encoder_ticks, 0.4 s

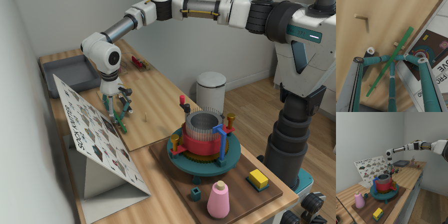R joints 107 54 -112 76 -88 81 -153, 624 -381 25, 0 -12 -99, 100 -9 1, 12, tips 0 -14 199, 11 7 199, -9 6 199. Torso joints 255. Base. Camera 863 452 648, -41 -70 -58, -85 53 -5
3267,2657,775,2915,1050,2968,307,12,0,-14,199,11,7,199,-9,6,199,255,0,0,2048

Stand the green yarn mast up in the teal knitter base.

3286,2661,782,2918,1054,2992,304,24,0,14,189,-15,-12,186,17,-12,184,255,0,0,2048
